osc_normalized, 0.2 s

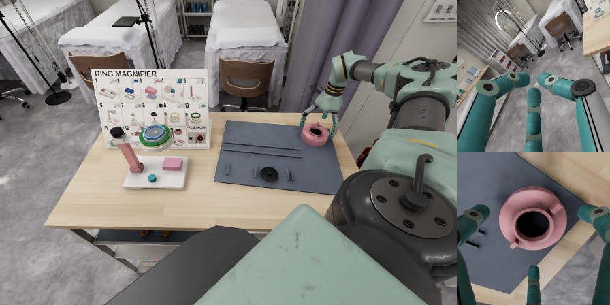R 327 -729 878, 0 0 -100, -72 -69 0, 116, tips 0 -66 147, 57 33 147, -57 33 147. L 256 473 1122, 96 -27 -10, -28 -94 -18, 12, tips 0 14 147, 12 -7 146, -13 -7 146. Base. Head -40 49. Camera 81 -51 1422, 50 -42 -75, -64 -77 0

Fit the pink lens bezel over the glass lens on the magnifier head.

[-0.002, 0.005, -0.119, 0.000, 0.000, 0.000, -0.64, 0.000, 0.000, 0.000, 0.000, 0.000, 0.000, 0.000, 0.000, 0.000, 0.000, 0.000, 0.000, 0.000, 0.000, 0.000, 0.82, 0.000, 0.000, 0.000, 0.000, 0.000, 0.000, 0.000, 0.000, 0.000, 0.000, 0.000, 0.000, 0.000, 0.000]
